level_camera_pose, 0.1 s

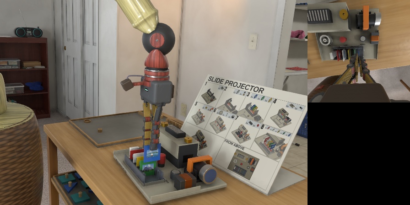R 11 307 765, -1 100 1, 43 2 -90, 2. Base. Camera 435, 1 24 97, 100 -5 0
R503577441499600501543502410002 B500500500

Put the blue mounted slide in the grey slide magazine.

R503582440499600500543501410000
